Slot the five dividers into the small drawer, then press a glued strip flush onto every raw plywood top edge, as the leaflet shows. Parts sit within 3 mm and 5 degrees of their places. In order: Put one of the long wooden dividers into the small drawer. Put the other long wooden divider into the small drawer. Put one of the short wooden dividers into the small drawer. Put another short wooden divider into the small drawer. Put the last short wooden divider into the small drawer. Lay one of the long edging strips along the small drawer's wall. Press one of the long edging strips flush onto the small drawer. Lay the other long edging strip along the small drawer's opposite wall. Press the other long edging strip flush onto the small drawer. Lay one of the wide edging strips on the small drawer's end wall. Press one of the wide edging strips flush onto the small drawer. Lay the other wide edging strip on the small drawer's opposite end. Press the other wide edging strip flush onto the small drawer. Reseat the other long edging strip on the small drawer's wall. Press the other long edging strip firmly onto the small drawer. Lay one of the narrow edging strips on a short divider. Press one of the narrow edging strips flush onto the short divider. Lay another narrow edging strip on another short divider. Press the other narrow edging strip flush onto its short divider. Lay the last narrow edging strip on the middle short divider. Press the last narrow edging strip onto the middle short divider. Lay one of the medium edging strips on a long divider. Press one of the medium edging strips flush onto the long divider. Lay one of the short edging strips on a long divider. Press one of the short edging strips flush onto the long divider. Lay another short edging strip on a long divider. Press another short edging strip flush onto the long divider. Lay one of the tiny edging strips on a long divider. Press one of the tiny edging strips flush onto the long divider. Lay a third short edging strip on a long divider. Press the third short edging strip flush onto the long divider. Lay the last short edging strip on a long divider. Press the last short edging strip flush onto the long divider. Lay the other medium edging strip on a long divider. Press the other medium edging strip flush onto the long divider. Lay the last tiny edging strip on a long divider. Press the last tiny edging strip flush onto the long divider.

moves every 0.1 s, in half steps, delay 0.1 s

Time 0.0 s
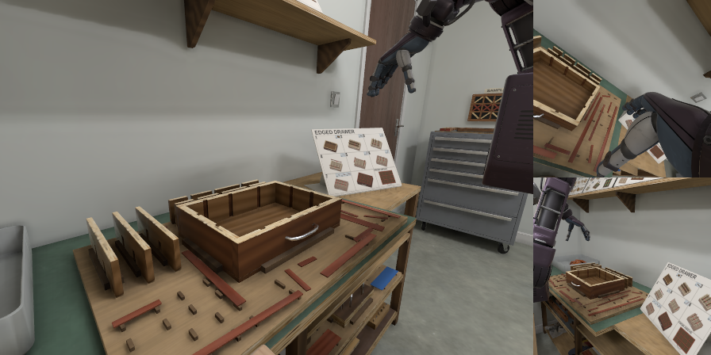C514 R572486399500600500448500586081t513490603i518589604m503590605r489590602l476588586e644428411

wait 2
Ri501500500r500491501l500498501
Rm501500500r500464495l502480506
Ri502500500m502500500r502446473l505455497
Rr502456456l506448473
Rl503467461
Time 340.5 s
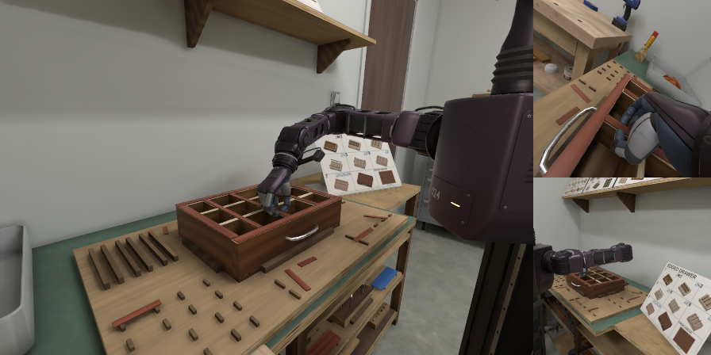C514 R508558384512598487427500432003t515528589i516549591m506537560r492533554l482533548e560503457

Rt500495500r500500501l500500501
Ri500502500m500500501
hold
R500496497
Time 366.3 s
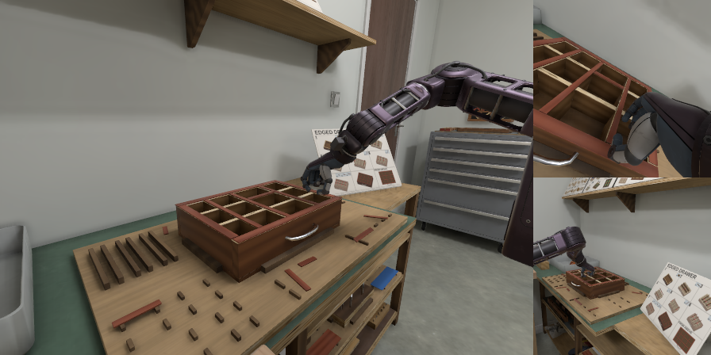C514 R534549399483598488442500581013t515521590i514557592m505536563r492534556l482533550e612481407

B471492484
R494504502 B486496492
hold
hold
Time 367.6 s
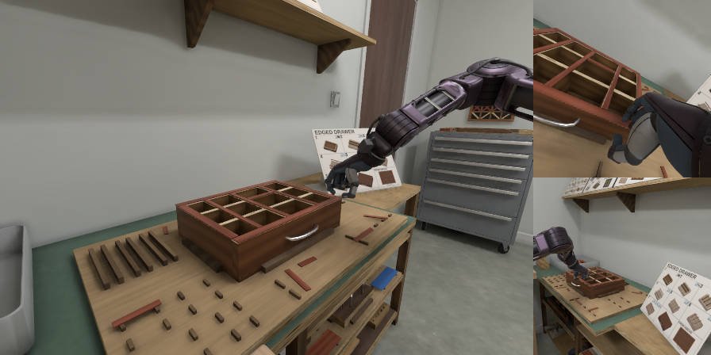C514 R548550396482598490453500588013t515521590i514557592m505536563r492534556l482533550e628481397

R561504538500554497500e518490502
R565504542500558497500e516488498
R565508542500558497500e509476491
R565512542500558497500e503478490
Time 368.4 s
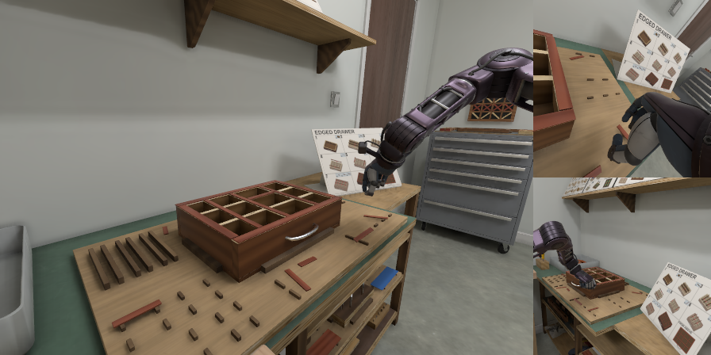C514 R572554413482598504524500597013t515521590i514557592m505536563r492534556l482533550e632476396

R552554535500548497500e496536515
R540564525499538498500e490544517
R522560514500522500500
R509544506
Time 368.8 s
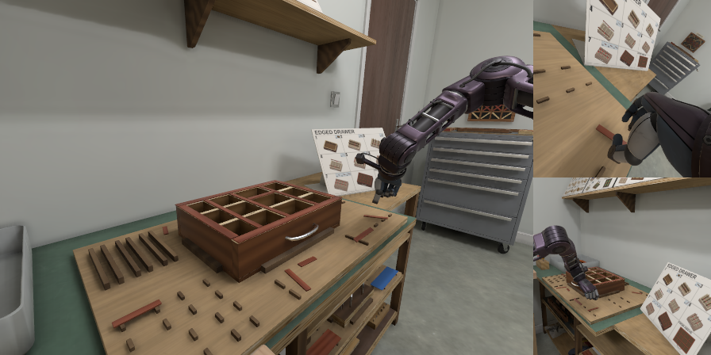C514 R584565421485598510557501582013t515521590i514557592m505536563r492534556l482533550e631484399

R502524499502502499500
hold
R498500497
hold
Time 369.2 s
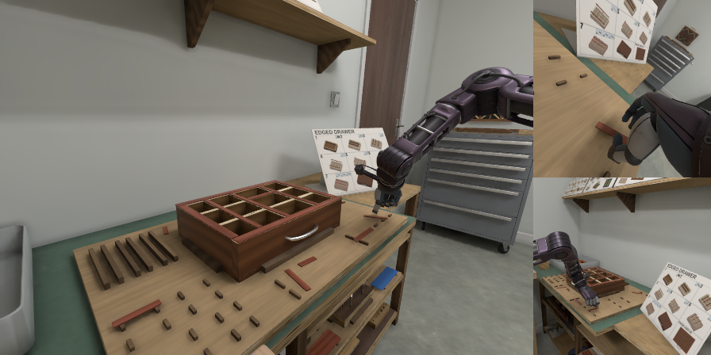C514 R584570421486598510559500581013t515521590i514557592m505536563r492534556l482533550e630486399

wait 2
R499510498
R497520500500498500500
R497524500
R499520498
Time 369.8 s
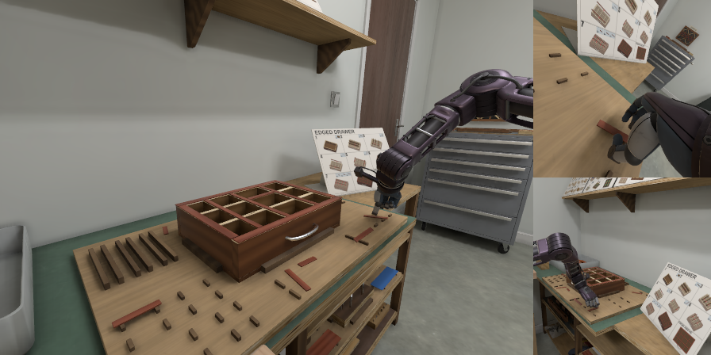C514 R584572421486598510559500581013t515521590i514557592m505536563r492534556l482533550e629488400

R500514497
R500508497
R499502498
hold
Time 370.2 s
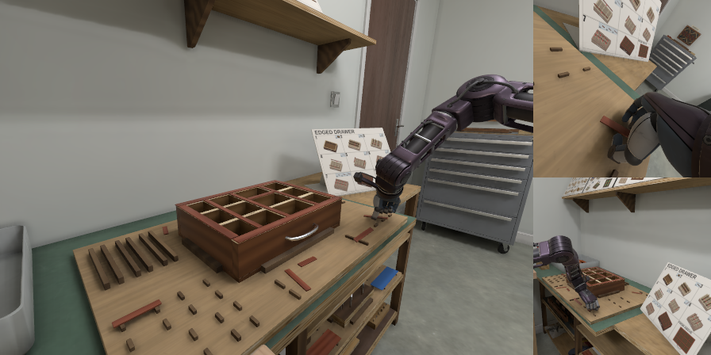C514 R584575421486598510558500581013t515521590i514557592m505536563r492534556l482533550e628490400

Rt500505500i501494500
hold
Ri501494500
Ri501494500
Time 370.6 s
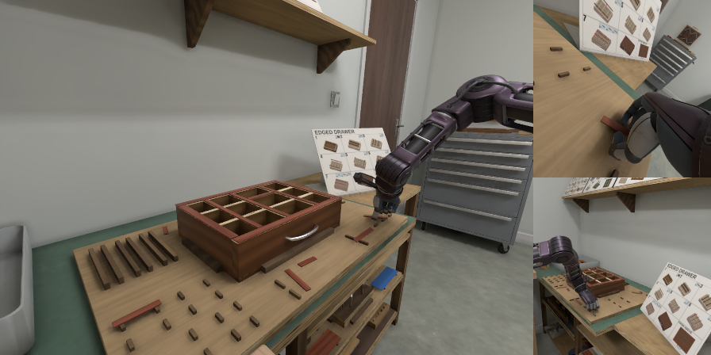C514 R584575421486598510558500581007t515525591i515553592m505536563r492534556l482533550e628490400

Rt500501500i501494500
Rt500502500i501494500
Rt500503500i500494499
Rt500499500i500499499
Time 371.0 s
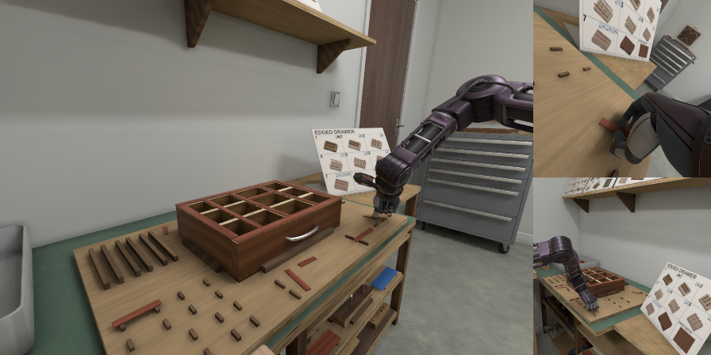C514 R584575421486598510558500581003t515526591i516547593m505536563r492534556l482533550e628490400

Rt500502498i500497497m500500499r500500499l501500499
Rt500505497i501495496m500500497r500500497l501500498
R499498498t501505497
R499488498t501506497i501494498m500500497l501500498
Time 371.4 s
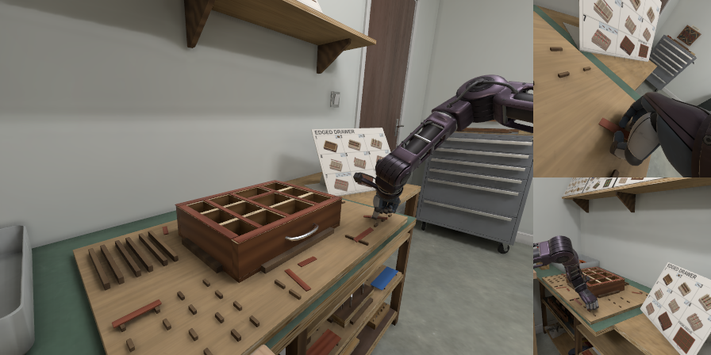C514 R584575421486598510558500581003t514526591i516546592m505536561r492534554l482533548e628490400

R499474498m500500497r500500498l500500498
R500464497r500500498
R499464496m500500497r500500498l500500498e507472493
R499474498
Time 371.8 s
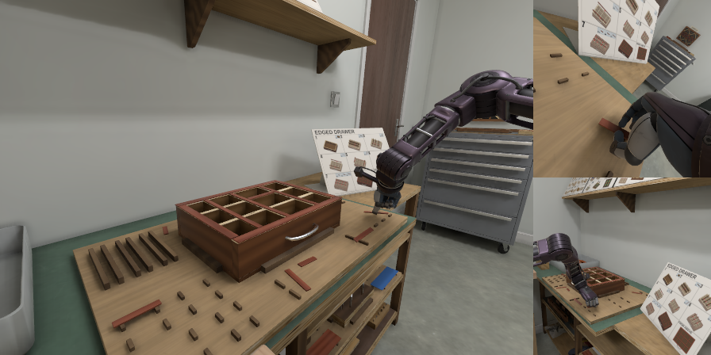C514 R584570421486598510558500581003t515526591i515546593m506537557r492533551l482533546e630488400

Ri501494496m500500497r500500498l500501498
R499498498
hold
Rm500501498r500501498l500501498
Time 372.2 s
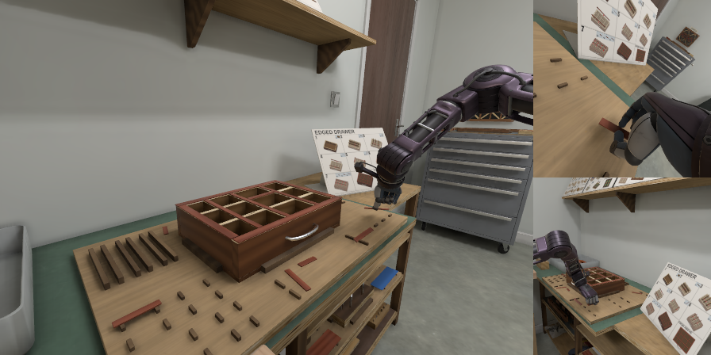C514 R584568421486598510558500581003t515526591i515546593m506537554r492533549l482534544e630485399

hold
hold
R497480500500498500500
R493458497500496500500t500506498r500501499
R478436496500486500500
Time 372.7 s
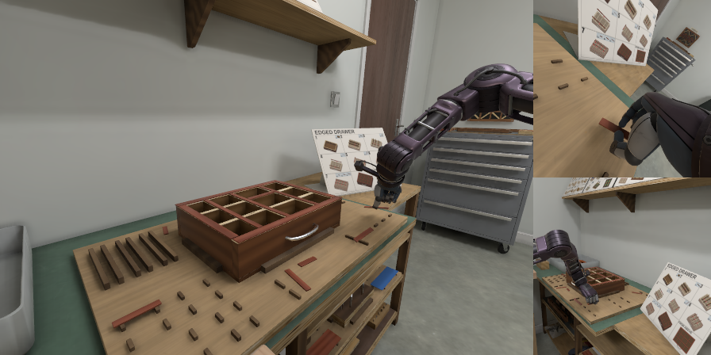C514 R583566422485598510558500582003t515526591i515546593m506538553r492534548l482535543e630484399

R461426493501472502500
R439432494502458503500e503462483
R425446492503448505500e498474487
R418466492502444506500e493490493
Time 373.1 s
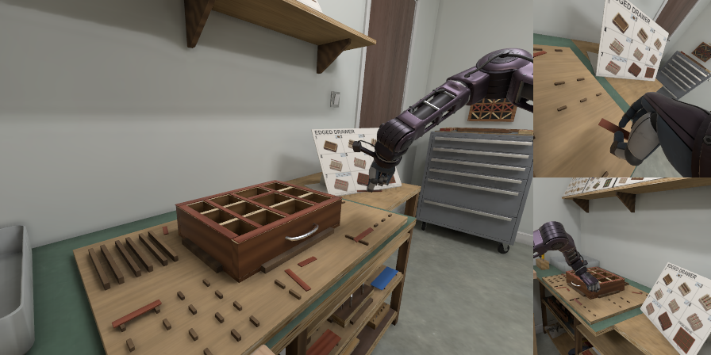C514 R575553421482598507539500592003t514526591i516546592m506538553r492535547l482535543e632477396

R415478494502440506500e496514505
R415488494500440507500e499532516
R417494493500440507500e494538516
R417498493500442507500e493546517
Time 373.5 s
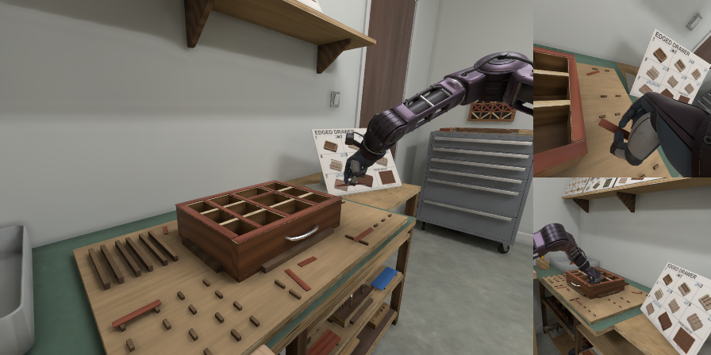C514 R556549419477597498494500600003t514526591i516546592m506538553r492535547l482535542e630480397

R415500494499442506500e486550515
R416502496497442507500e478546511
R418502495497442507500e471540504
R422506494497446507500e466540500
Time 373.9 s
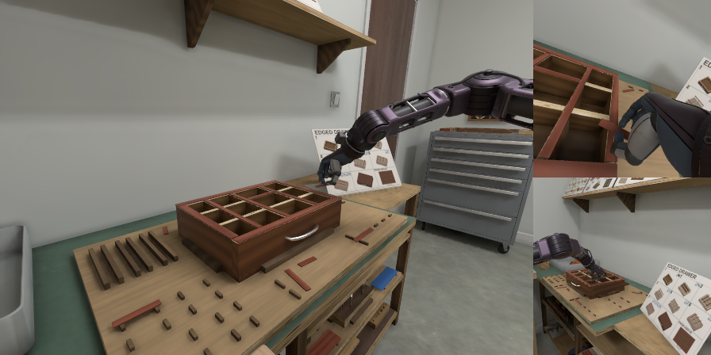C514 R539549418476596487455501589003t514526591i516546592m506538553r492535547l482535542e626489399

R429510494497452507500
R449516494498466504500
R470520496500480503500
R489514498
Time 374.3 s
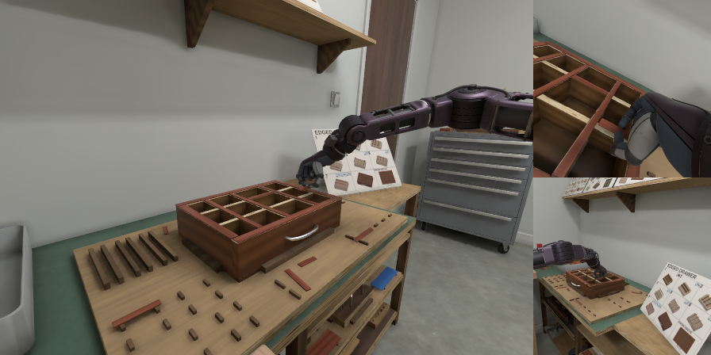C514 R529551418478596481435500576003t514526591i516546592m506538553r492535547l482535542e620495399

hold
hold
hold
R499500498
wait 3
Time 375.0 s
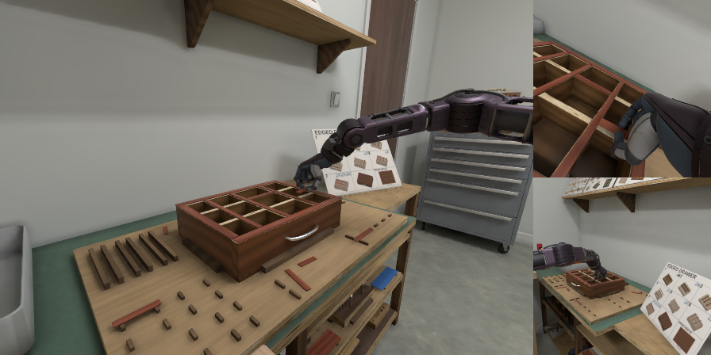C514 R528552418478595480433500575003t514526591i516546592m506538553r492535547l482535543e619498399

R499502498498500501500
R499504498496502505500
R499508498
R500508497
R502508499
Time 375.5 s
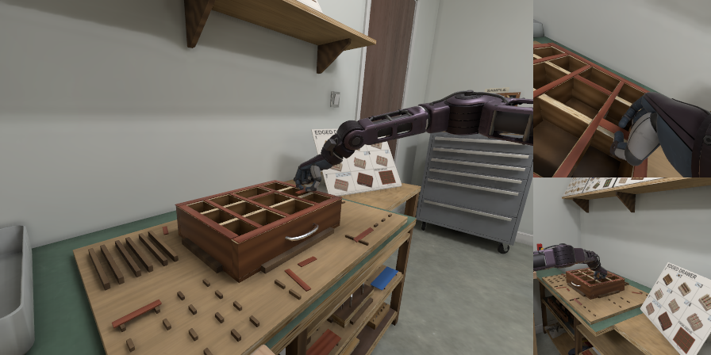C514 R528553418475594479434500575003t514526591i516546592m506538553r492535547l482535542e620499399

R502506499
R499506498
R499506498
R499508498
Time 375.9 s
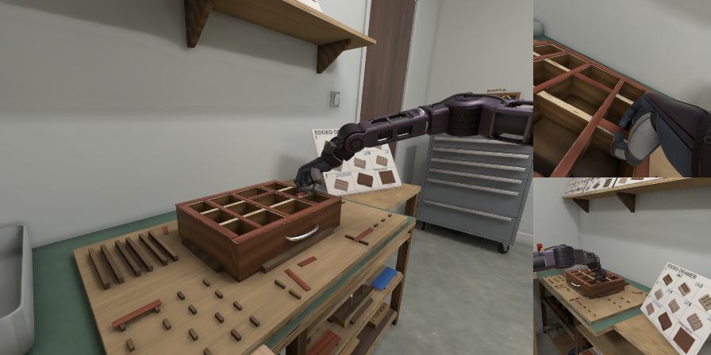C514 R528555418475594479434500575003t514526591i516546592m506538553r492535547l482535543e620500400

R500508497
R500506497
R500506497
hold
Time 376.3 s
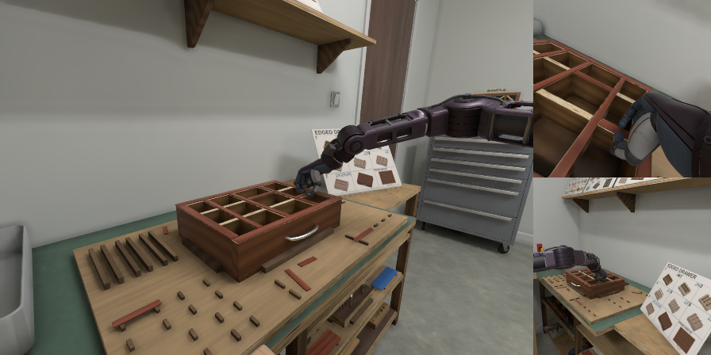C514 R528556418475594479434499575003t514526591i515546592m506538553r492535547l482535542e620500400

R499504498t500505498i501496498r500501500
R499500498t500502499i500498499
Rt500499500i500501500r500499500
R500498497t500497500i500503500r500499500
R500496497t500494501i499506500
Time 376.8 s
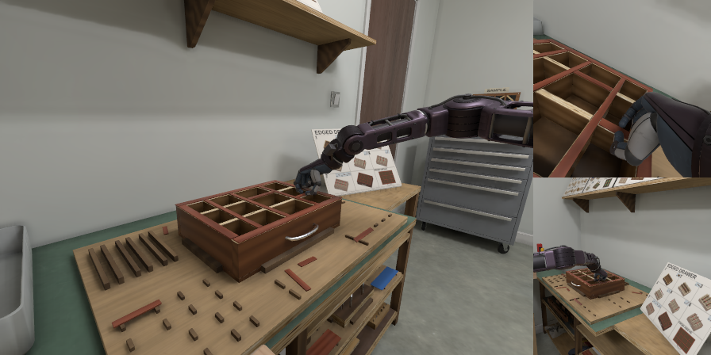C514 R528556418475594479434500575004t514526591i516546592m506538553r492536547l482535543e620501400

R507488493502500496500t500493501i499511500m500499504r500500503l500499503
R512484486505500494500t500498500m500498506r500499503
R519486482509500491500m500498506r500499506l500498505
R518496480509500491500t500502499m500500505l500499502e504470495
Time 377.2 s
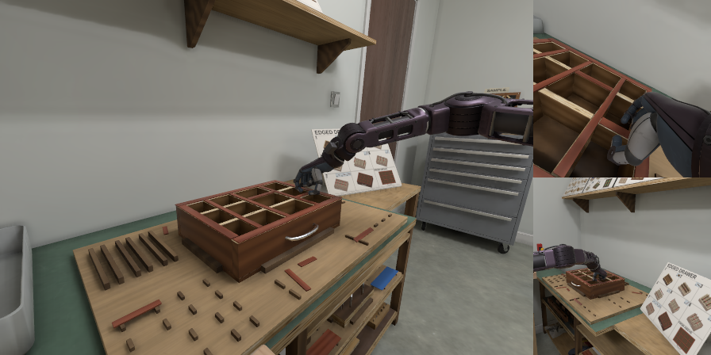C514 R529554417478596481434500575014t514520591i515557592m506536557r492534550l482534545e621497400

R512504486507500493500m500501504e499482496
R504508492r499500503l501500503e496496498
R500512497
R499514498l501499502
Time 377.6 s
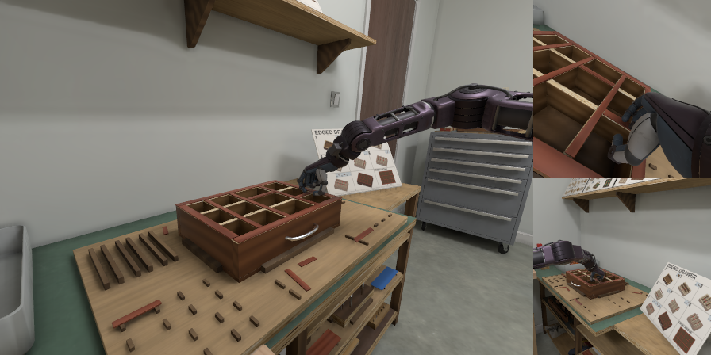C514 R532555415482597484434500575014t514521590i514558592m506536562r492534554l482533548e621495399

R499512498l500500501
R500510497
R500510497i499500501
hold
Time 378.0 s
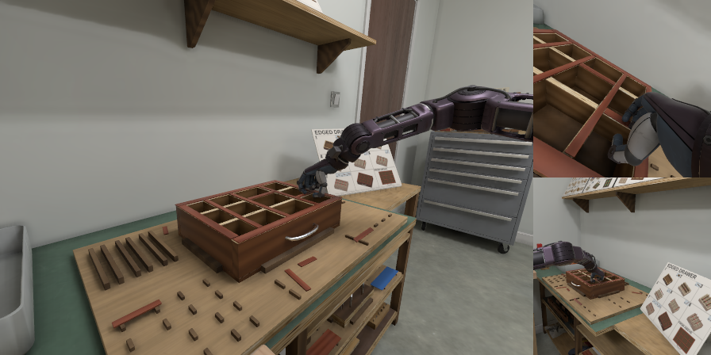C514 R532556415481597485434499575013t514521590i515557590m506537562r491534556l482533550e621496399

Ri499500502
hold
Ri499501503
R502500496
R502484496
R500472497
R499464498
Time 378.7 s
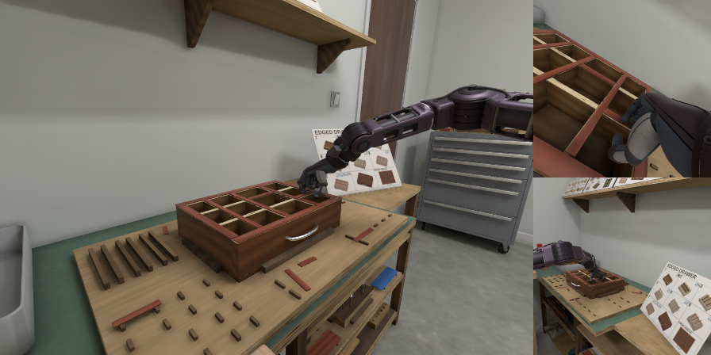C514 R532555415482597485434499575013t514521590i514558593m506537562r491534556l482533550e621495399

R499470498i500500499
R500484497i500499499
hold
hold
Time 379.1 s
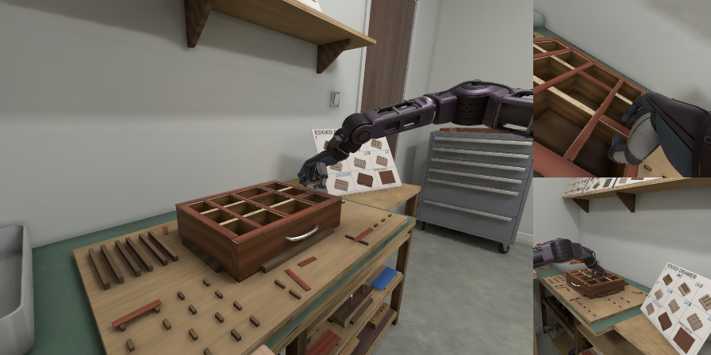C514 R532550415482597484434500575013t514521590i514557592m506537562r491534556l482533550e622493399

hold
B502500503
B505501513
B511502528
B516502543
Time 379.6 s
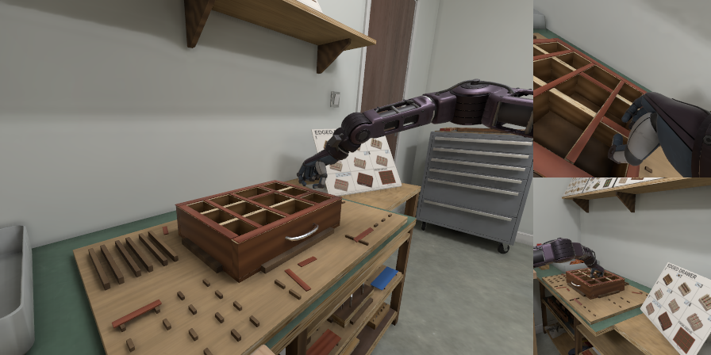C514 R529549413482597484432499574013t514521590i514557592m506537562r491534556l482533550e617493401

B522503556
B525504566
B528505573
B529505576
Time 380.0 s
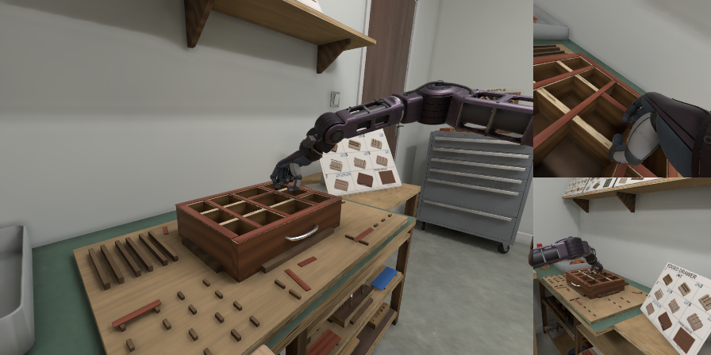C514 R509550407484597482423500563013t514521590i514557592m506537562r491534556l482533550e600493406

B530505576
B528505574
B526505567
B522504558
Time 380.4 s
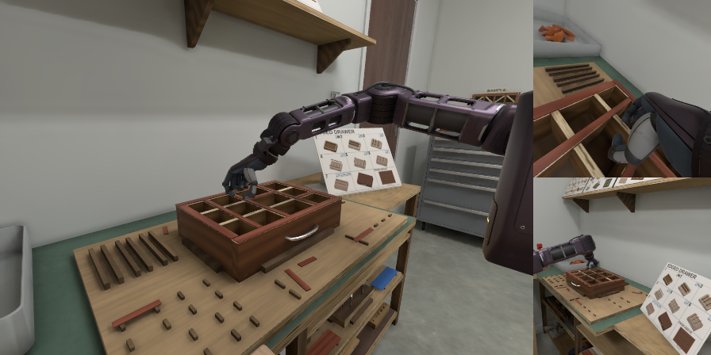C514 R480550390489597479411500545013t514521590i514557592m506537562r491534556l482533550e570493409

B518503548
B512502534
B507501518
hold
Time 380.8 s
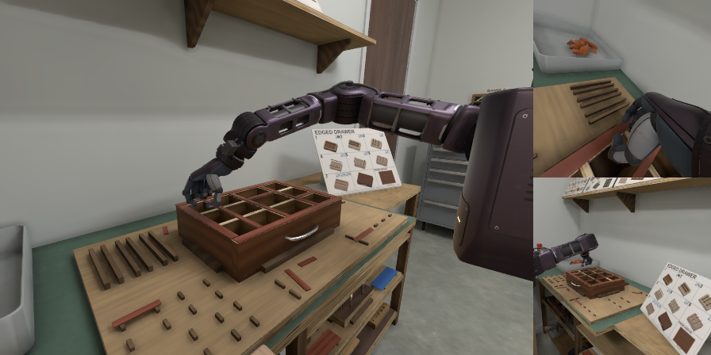C514 R463550375492597477405500531013t514521590i514557592m506537562r491534556l482533550e548492407

hold
hold
hold
hold
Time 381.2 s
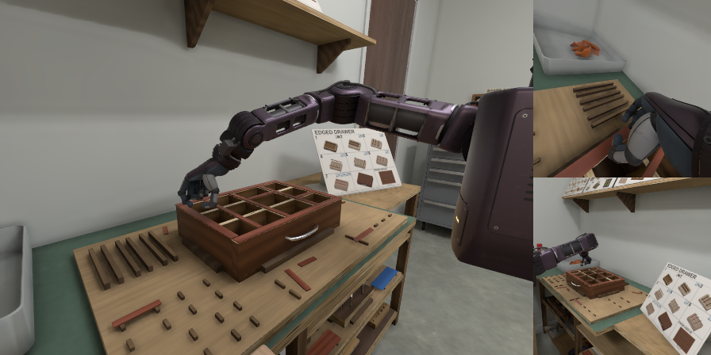C514 R463550375492597477405500531013t514521590i514557592m506537562r491534556l482533550e548493407

hold
hold
R512498516
R522498538
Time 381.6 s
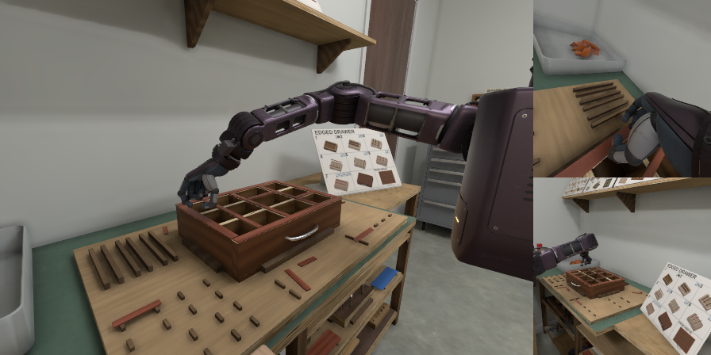C514 R463550375492597477405500531013t514521590i514557592m506537562r491534556l482533550e549493408

R538500567502500499500
R549500586e557494555
R557500601502500499500
R562498611503498500500
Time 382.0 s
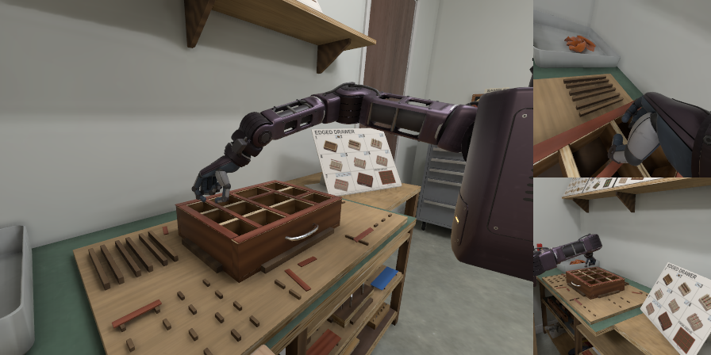C514 R469550387493597478405500531013t514521590i514557592m506537562r491534556l482533550e556492416

R565500616
R562500615503500498500e578510550
R562500615503500498500e576508542
R561500614e573516537
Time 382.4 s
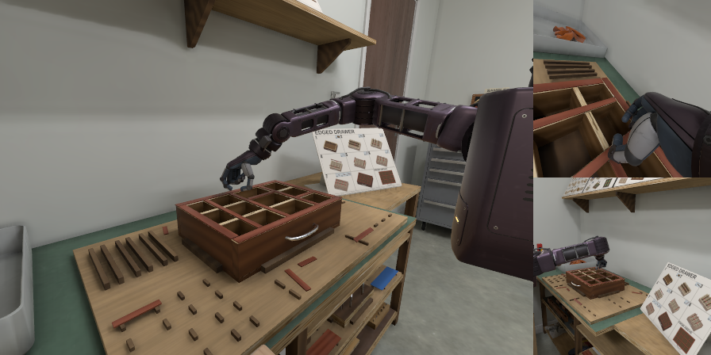C514 R484550413493598479405500530013t514521590i514557592m506537562r491534556l482533550e576494429

R564500614502498499500e572522532
R565500616503500498500e566522527
R563500617e559526522
R562502615503500498500e550526516
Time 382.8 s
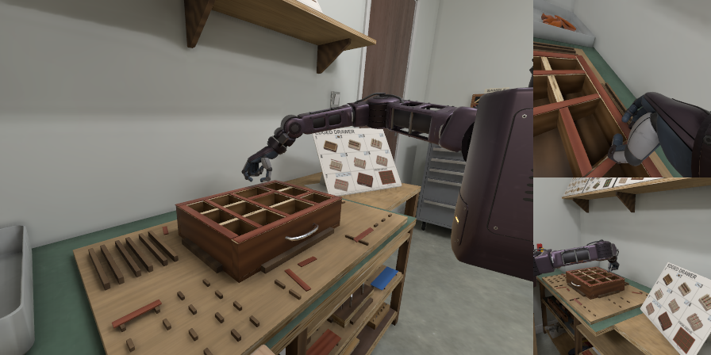C514 R497550437494598481405500530013t514521590i514557592m506537562r491534556l482533550e590499435

R562508615503498498500e540524511
R563514612
R559528608
R556546603504500499500
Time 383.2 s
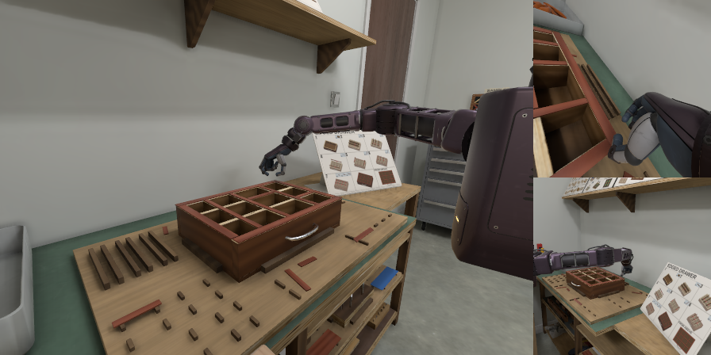C514 R510552460495598482404500529013t514521590i514557592m506537562r491534556l482533550e596505437

R544566579
R531580554
R515570524
R506550508
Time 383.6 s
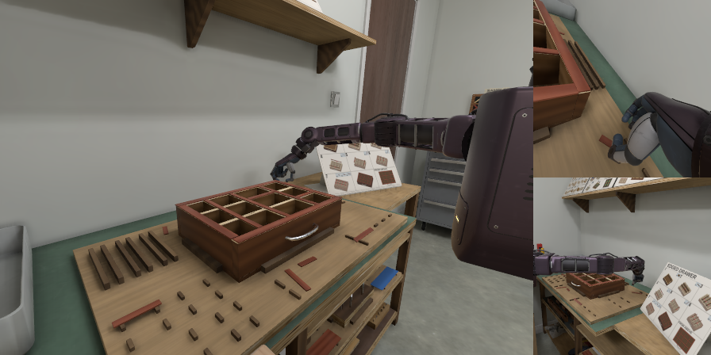C514 R518566475495598483404500529013t514521590i514557592m506537562r491534556l482533550e594515437

R500524500
hold
R499498496
hold
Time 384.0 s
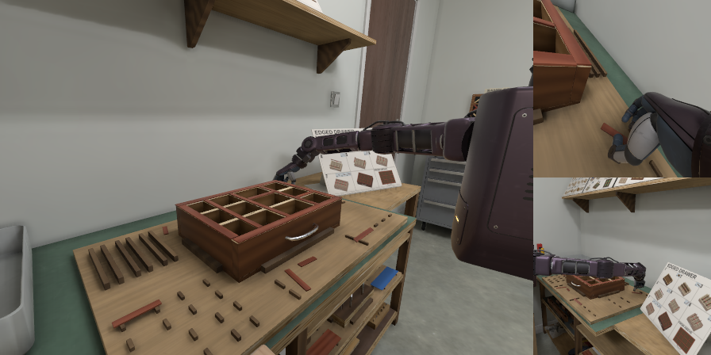C514 R518571476495598483404500529013t514521590i514557592m506537562r491534556l482533550e594517436

hold
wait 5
R500508497500496500500
R502518496
R500524497500496500500
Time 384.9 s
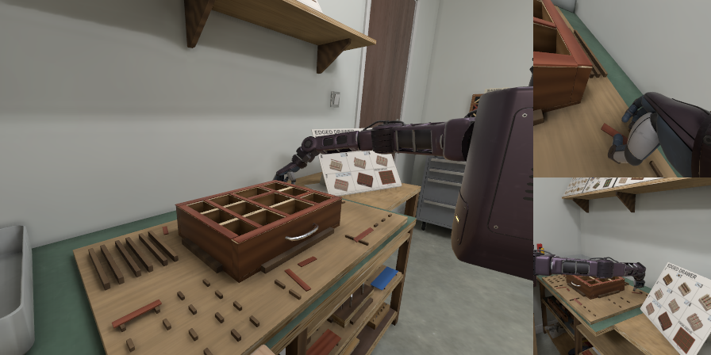C514 R518571476495598483404500529013t514521590i514557592m506537562r491534556l482533550e593517436

R502522499
R502516499
R500508497
hold
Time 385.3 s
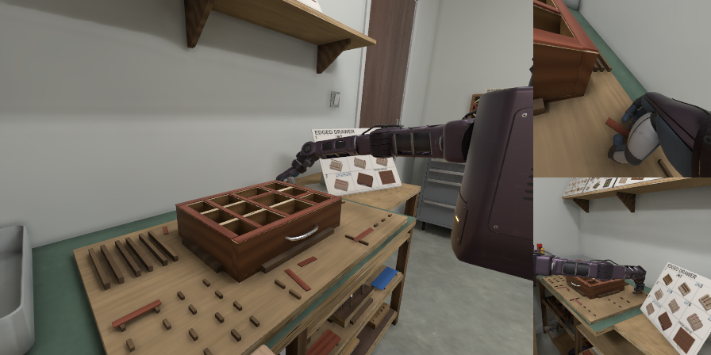C514 R518576476495598483404500527013t514521590i514557592m506537562r491534556l482533550e592520436

hold
hold
Rt500505500i501494499
hold
hold
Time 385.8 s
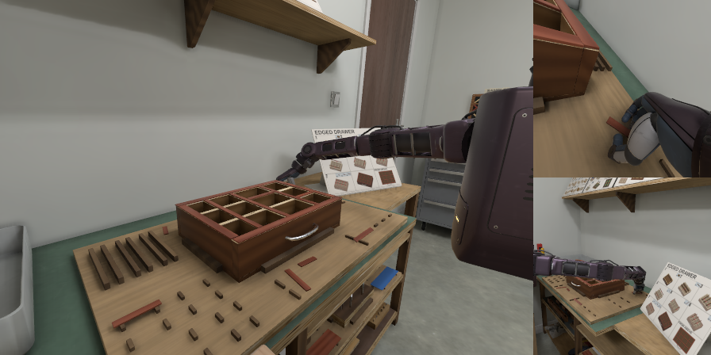C514 R518577475495598483404500527010t514523590i515554592m506537562r491534556l482533550e592520436

Ri500495500
Rt500501500i500496500
Rt500497500i501496500
Ri501495500
